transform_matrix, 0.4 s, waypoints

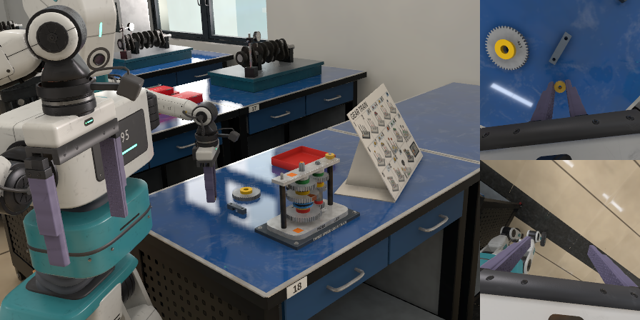R 332 -384 398, 0 0 -100, 0 -100 0, 128. L 110 494 45, 0 0 -100, 22 -98 0, 24. Base. Camera 769 -944 731, -34 88 -34, 94 34 -6
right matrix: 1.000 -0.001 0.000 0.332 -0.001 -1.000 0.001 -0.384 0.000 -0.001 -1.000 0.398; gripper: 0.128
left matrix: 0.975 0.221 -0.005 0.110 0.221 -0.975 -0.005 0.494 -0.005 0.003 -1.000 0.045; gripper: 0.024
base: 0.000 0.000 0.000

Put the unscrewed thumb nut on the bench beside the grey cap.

right matrix: 1.000 -0.001 0.000 0.332 -0.001 -1.000 0.000 -0.385 0.000 0.000 -1.000 0.397
left matrix: 0.976 0.219 -0.002 0.110 0.219 -0.976 -0.004 0.494 -0.003 0.003 -1.000 0.018; gripper: 0.014
base: -0.001 0.000 0.000
